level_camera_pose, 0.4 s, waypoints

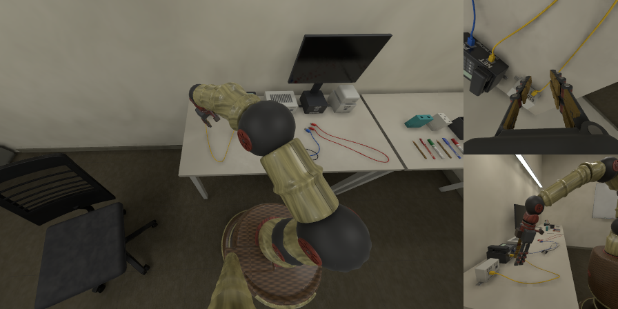R -114 688 606, 5 93 35, -68 29 -67, 44. Base. Camera 805, 0 88 48, 100 -1 0
R472672401505593535432529433044 B500500500

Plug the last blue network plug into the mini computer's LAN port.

R472672402505593535432529432044 B494417501
